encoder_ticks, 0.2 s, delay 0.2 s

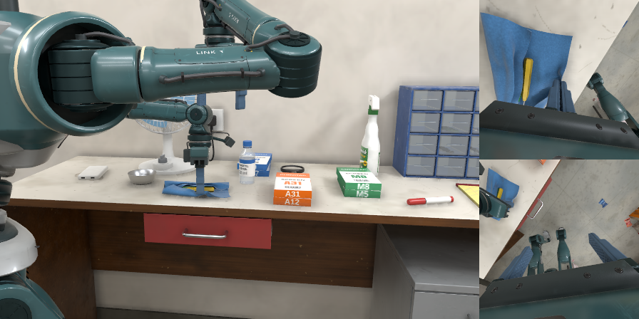R joints 92 43 -63 114 -76 115 -105, 380 -172 395, 0 0 -100, 0 -100 0, 110. L joints 72 15 -85 75 81 -84 15, 490 25 133, -10 -10 -99, -69 -71 14, 2. Torso joints 374. Base. Camera -247 -827 469, 71 67 -22, 69 -72 1
3096,2536,1327,3345,1181,3354,848,110,2872,2224,1086,2900,2971,1090,2215,2,374,0,0,2048

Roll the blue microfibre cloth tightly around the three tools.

3096,2536,1327,3345,1181,3354,848,110,2865,2222,1086,2899,2971,1094,2215,3,374,0,0,2048
